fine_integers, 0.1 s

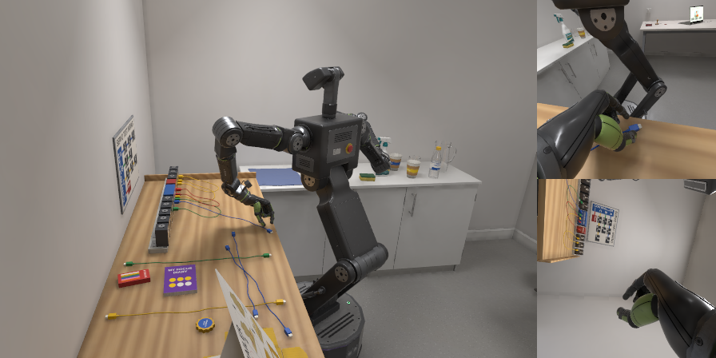R 368 -365 329, 92 27 -27, -15 91 40, 7, tips 15 31 124, 15 63 126, 7 43 74, -10 40 66, -21 39 60. L 26 338 42, -54 2 -84, 7 100 -1, 13, tips 15 -27 124, 15 -67 125, 6 -43 74, -10 -40 66, -22 -39 59. Base. Camera -1056 1314 781, 70 -63 -35, -66 -75 3
36786,-36518,32858,1324,18731,4931,732,1523,3100,12446,1508,6322,12583,669,4342,7366,-974,4026,6585,-2150,3880,5977,2582,33830,4244,-888,-25647,-70,1333,1532,-2687,12413,1478,-6715,12491,632,-4324,7396,-993,-4034,6612,-2155,-3903,5935,0,0,0

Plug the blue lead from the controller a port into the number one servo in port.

36786,-36512,32859,1331,18738,4937,691,1568,3166,12466,1477,6292,12573,664,4354,7371,-978,4021,6591,-2128,3861,5895,2543,33817,4097,-881,-25646,-74,1359,1520,-2680,12413,1459,-6664,12481,621,-4363,7383,-996,-4042,6597,-2132,-3907,5926,2,-1,-1
